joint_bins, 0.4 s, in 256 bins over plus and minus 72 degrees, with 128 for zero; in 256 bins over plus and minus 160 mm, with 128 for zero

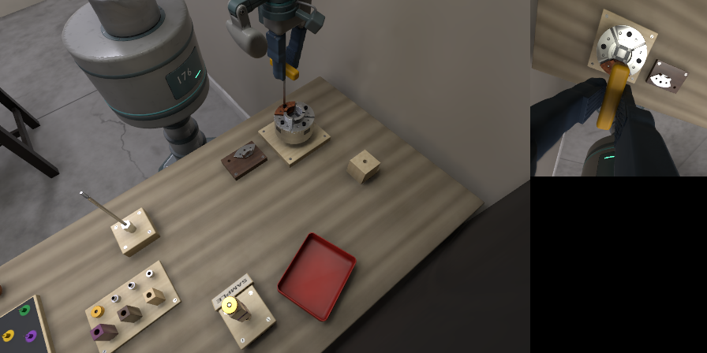R joints 3 24 119 0 37 -162, 487 -24 202, -1 0 -100, -36 -93 1, 16. Torso joints 249. Base. Camera 721 -476 621, -29 42 -86, 88 47 -7

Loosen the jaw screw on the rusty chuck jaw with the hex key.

127 127 129 129 127 196 1 128 128 128 128
